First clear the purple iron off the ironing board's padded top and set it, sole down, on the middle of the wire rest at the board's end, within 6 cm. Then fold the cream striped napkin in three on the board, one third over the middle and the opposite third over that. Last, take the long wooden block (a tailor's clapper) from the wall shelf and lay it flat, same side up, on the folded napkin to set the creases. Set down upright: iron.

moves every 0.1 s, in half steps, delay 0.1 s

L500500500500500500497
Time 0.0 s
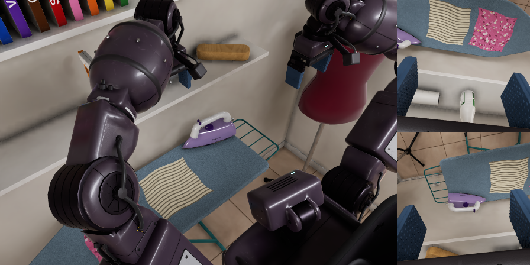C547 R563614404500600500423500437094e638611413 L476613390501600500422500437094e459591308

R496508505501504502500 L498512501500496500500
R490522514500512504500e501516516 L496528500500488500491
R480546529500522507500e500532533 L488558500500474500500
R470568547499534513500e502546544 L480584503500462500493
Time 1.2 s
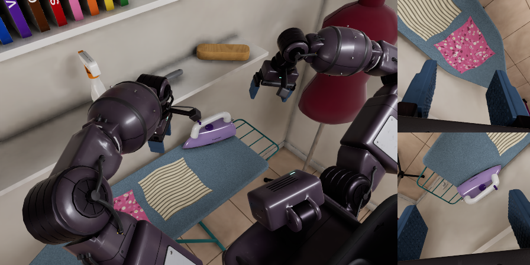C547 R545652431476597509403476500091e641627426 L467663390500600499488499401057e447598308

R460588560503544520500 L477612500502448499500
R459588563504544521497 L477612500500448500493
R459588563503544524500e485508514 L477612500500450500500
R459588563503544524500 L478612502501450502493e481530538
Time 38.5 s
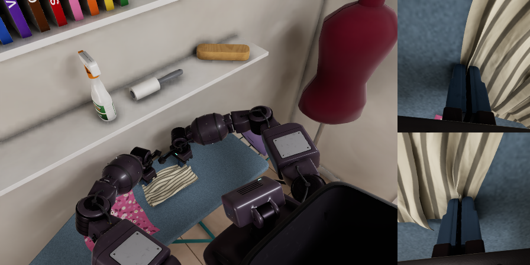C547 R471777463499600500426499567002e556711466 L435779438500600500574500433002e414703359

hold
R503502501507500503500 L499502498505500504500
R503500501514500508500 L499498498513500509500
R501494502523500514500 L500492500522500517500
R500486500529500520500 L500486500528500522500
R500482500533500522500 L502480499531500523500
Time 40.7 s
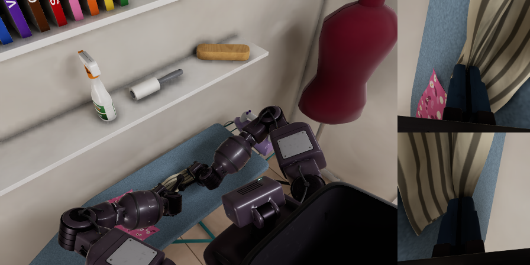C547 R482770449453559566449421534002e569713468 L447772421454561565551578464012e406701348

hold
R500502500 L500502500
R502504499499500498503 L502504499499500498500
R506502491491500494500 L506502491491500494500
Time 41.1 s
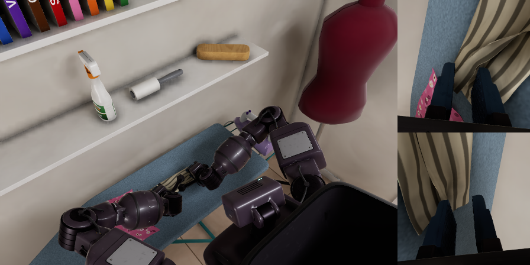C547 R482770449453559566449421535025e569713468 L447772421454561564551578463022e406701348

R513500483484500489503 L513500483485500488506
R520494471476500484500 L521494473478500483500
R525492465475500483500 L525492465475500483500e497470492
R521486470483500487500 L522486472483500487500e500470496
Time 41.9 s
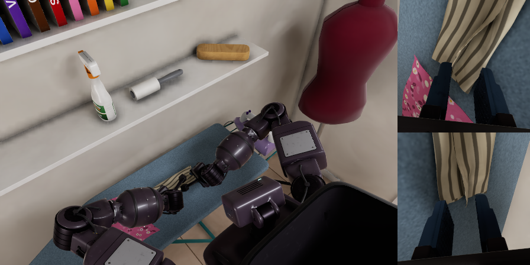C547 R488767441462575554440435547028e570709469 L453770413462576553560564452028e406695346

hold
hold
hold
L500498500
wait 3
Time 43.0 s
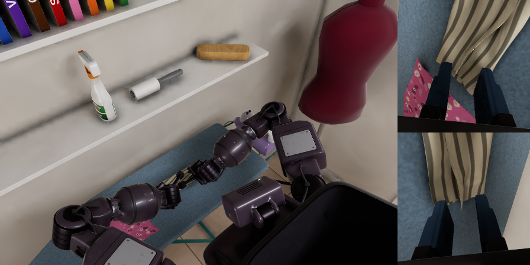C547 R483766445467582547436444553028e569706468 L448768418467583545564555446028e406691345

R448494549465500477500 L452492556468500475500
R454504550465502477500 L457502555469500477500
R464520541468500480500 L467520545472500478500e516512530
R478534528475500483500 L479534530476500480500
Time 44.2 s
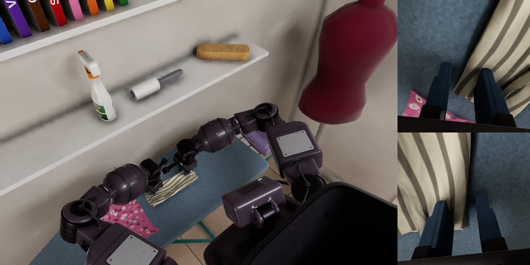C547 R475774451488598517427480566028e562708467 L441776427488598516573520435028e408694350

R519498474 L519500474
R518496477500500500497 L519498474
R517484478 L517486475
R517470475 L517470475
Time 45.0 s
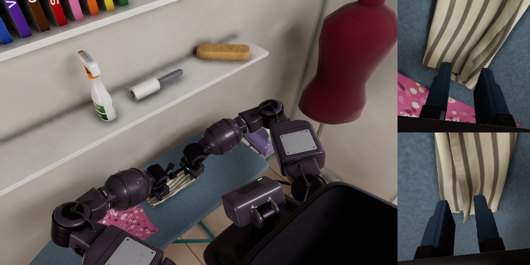C547 R484766440487598517427479565025e567703468 L450768415488598517573520435028e406687345

L500502500
hold
hold
hold
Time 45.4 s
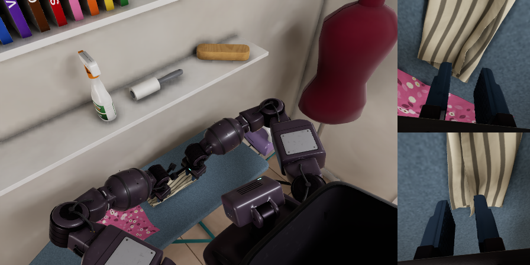C547 R484765439488598517427480566025e567703468 L450767414488598516573520435028e406687345

R509482504498504501504 L499488491499500498500
R520458509498508504509 L497472480496500498500
R536424513498512508500 L490448461495500496500
R547408515496516509514e571444500 L479440447491500494500
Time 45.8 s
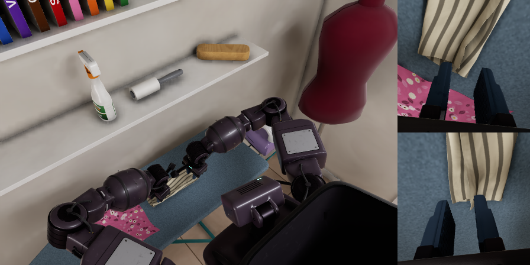C547 R487760440487598516430479568025e573699469 L450764412489598515573518434028e405684340

R553400521495518510500e583438497 L455444439490500492500
R553398524493518511506 L436454436490498492500
R552400526493518511500 L424460435490498492500e477478403
R550398530495520510505 L419462435490500492500e484478404
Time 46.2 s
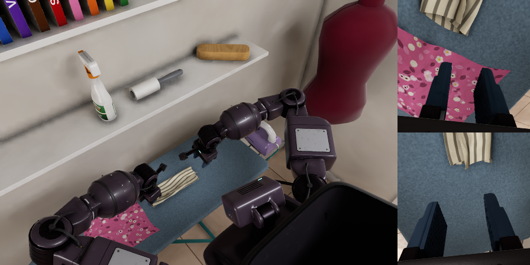C547 R497740444481597515440477577045e590687467 L440753400494599509574511434028e400678323

R550398535495520510500 L419464435490500492500
R549400537495518510505 L421466438489500493500
R550404542494518509500 L436472450
R549404545494518509505 L454480465493500497500
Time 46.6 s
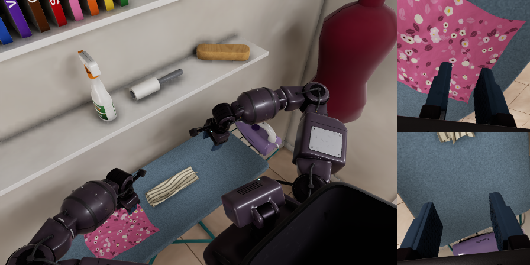C547 R508720451475596514453476585055e606679462 L424746387499600502575502433028e398676305

R550404546495520510500 L476490480
R549404547495520510505e558468468
R549404547495518510500e552474470
R549404547496518509506e544480472
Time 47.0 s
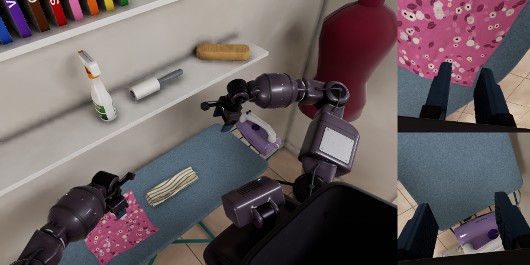C547 R518701460470595513466477591065e618674456 L420744383500600500575500433028e398676302

R549404545496518509500
R548404546495520510505
R547402548495520510500
R545404550495520510507
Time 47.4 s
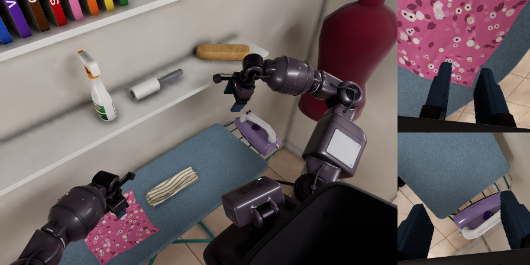C547 R527681469465593514480478595076e623671452 L420744383500600500575500433028e398676302

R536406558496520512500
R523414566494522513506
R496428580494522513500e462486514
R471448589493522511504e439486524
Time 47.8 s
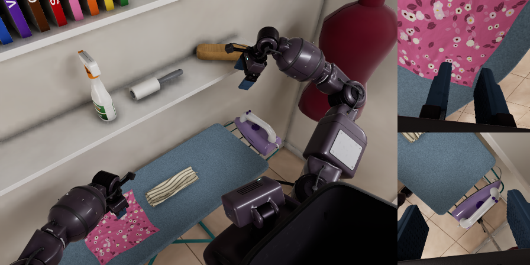C547 R534663481459590515495481598089e620669453 L420744383500600500575500433028e398676302

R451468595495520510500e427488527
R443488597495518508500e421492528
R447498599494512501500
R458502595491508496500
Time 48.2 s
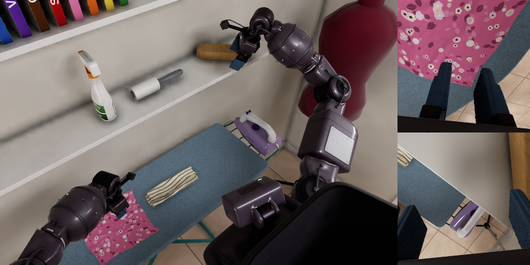C547 R525656500455588517509486599093e604667458 L420744384500600500575500433028e398676302

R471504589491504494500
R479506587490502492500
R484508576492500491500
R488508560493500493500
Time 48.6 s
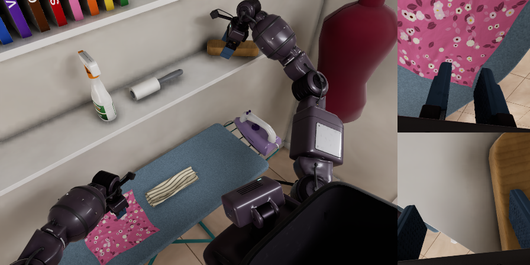C547 R520657518460591511511493599093e584664461 L420744383500600500575500433028e398676302

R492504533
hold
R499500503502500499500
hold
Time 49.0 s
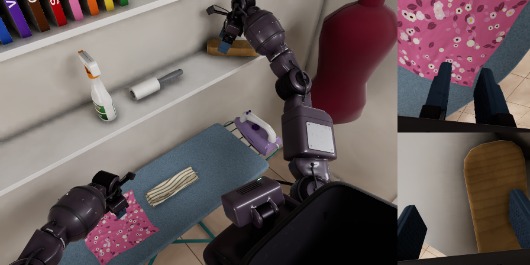C547 R518657523462592509511495599093e577662460 L420744383500600500575500433028e398676302

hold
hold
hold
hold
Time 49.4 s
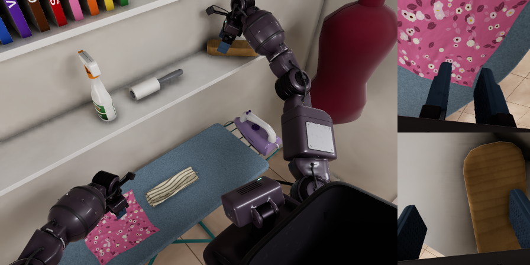C547 R518657524462592509511495599093e577663460 L420744383500600500575500433028e398676302

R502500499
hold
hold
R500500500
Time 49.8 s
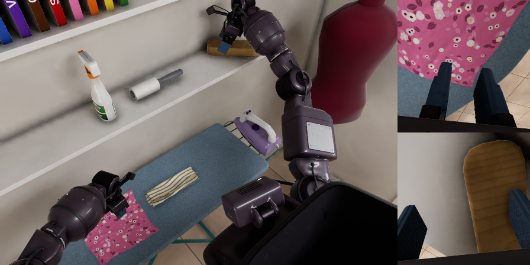C547 R518657524462592509511495599093e577663460 L420744384500600500575500433028e398676302

hold
R503502505
R514502515504500502500
R530504529506500506500
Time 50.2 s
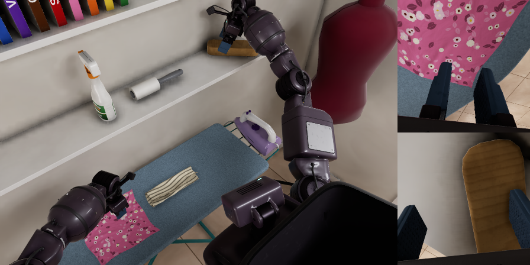C547 R519657525462592509511494599093e578663460 L420744384500600500575500433028e398676302

R544508543509500506500
R548516546506500506500
R536526534500500500500
R523534518492500495500
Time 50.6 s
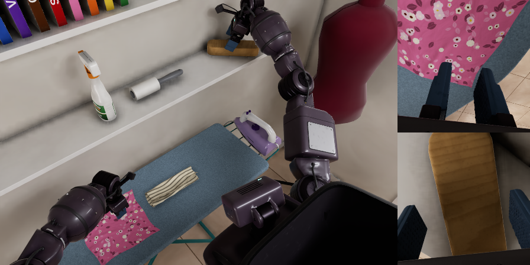C547 R527660533458590513511491599093e580664461 L420744383500600500575500433028e398676302

R510538505488500489500
R504536500486500490500
R501528497489500490500
R501518497491500494500
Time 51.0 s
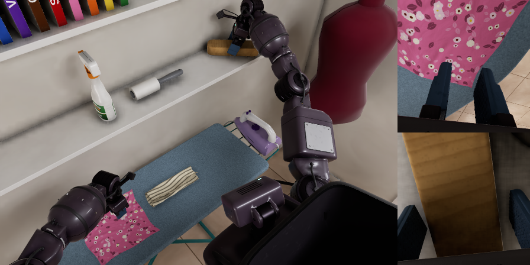C547 R529667533464593505510499599093e576666461 L420744384500600500575500433028e398676302

R502508499
hold
R500500500
R500500500500500500460
R498502501500500500460
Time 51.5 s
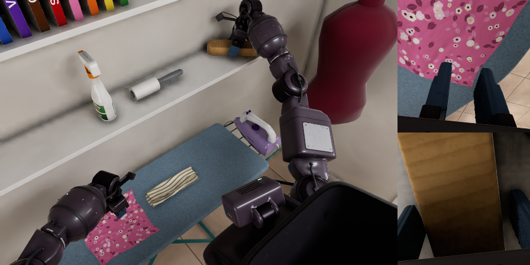C547 R529668533466594503510500599093e575666461 L420744383500600500575500433028e398676302

R500500500500500500460
R500500500500500500460
R500500500500500500460
R500500500500500500490
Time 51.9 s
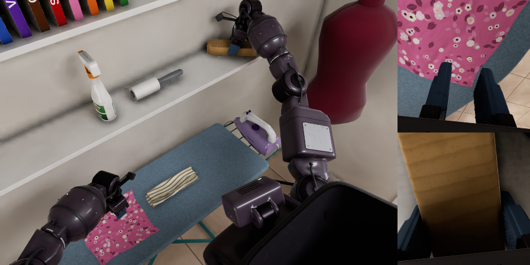C547 R529668533466594503510500599070e575666461 L420744383500600500575500433028e398676302

R500500500500500500490
R500500500500500500490
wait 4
R504490495
R506480487
R510466468500498500500
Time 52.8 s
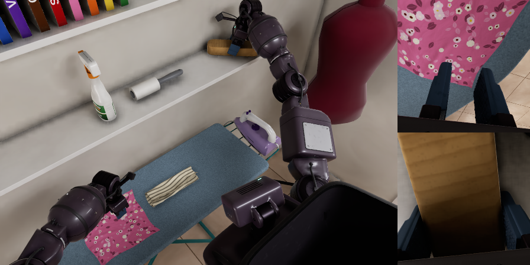C547 R529667533466594503510500599070e576666461 L420744384500600500575500433028e398676302

R512462448500496500500
R514468428500492500500
R511482415500490500500
R510492404498486501500
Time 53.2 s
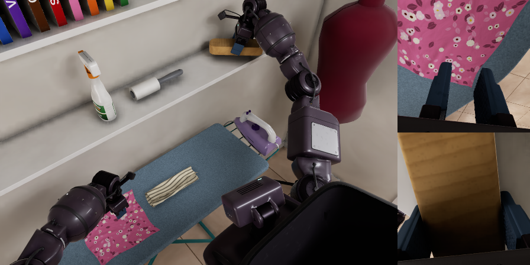C547 R532662520466594502506500600070e591666461 L420744383500600500575500433028e398676302

R510494392498484501500
R512494384498484501500e586504479
R513494381500484500500
R511494382498484501500
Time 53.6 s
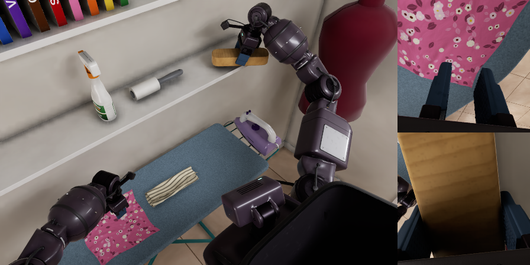C547 R534661497466594499495499600070e608668457 L420744384500600500575500433028e398675302

R509498383498484501500
R502506386498484501500
R494516386499482498500
R484532395498482501500
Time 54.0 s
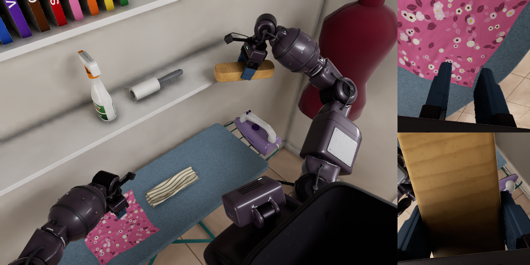C547 R535663475467594495485499599070e618669454 L420744384500600500575500433028e398675302

R468554411498480501500
R454572430498482501500 L498502501
R443582443499482498500
R440586450500482500500e480514513
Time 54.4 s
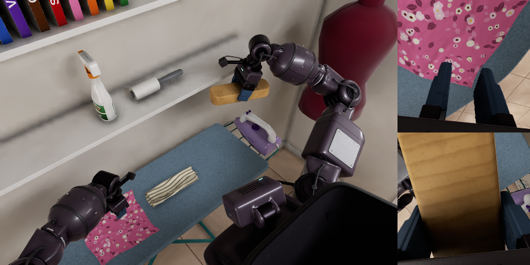C547 R527676459468594491473500596070e619672454 L420744384500600500575500433028e398675302

R440588453498482501500e476512518
R441588454498484501500
R439588456500484500500
R439588456500484500500
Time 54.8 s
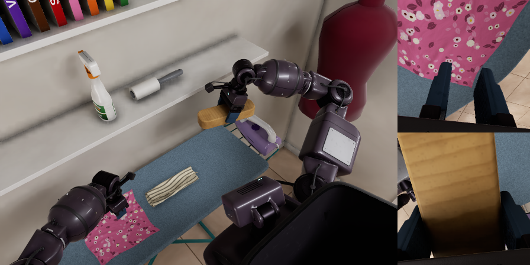C547 R515694450469594487462500592070e613675458 L420744384500600500575500433028e398676302

R442588453501484502500
R444588455498484501500
R440590457498482501500e440532526
R438590458500482500500e432532524
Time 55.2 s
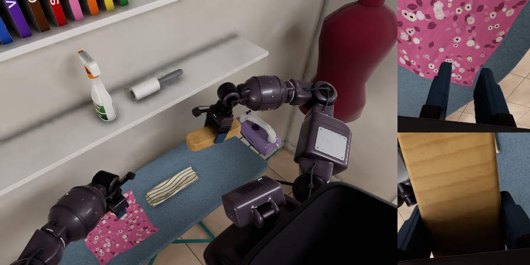C547 R503712441471594483451501587070e602681464 L420744384500600500575500433028e398676302

R437588459501484502500e428534521
R436586465500486500500e423540520
R434588473500488500500e421546517
R429588481500492500500e418546512
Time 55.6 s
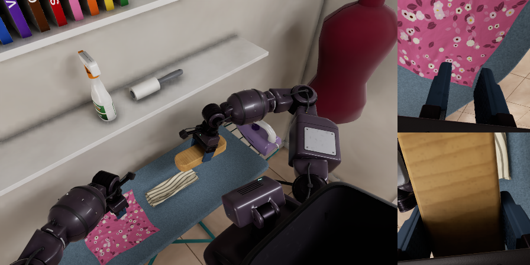C547 R491730434473594480443501582070e587689468 L420744384500600500575500433028e398676302

R426586487
R425584493
R422586499
R422586504
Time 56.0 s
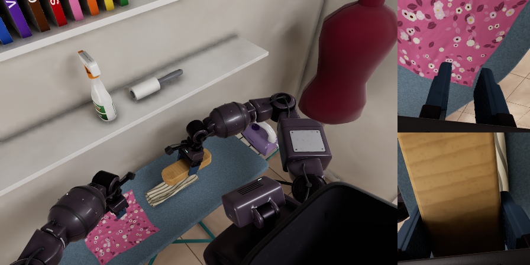C547 R476748433473594480441501581070e571699469 L420744384500600500575500433028e398676302

R425584505
R437580502
R453578501
R474570500e470536490
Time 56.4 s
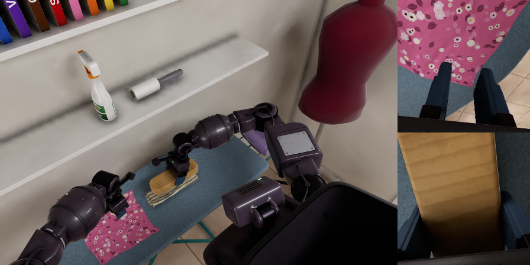C547 R463765433473594480441501581070e558710466 L420744384500600500575500433028e398676302

R489554497e485526495
R500534496e495516496
R502520496e499510498
R503510501
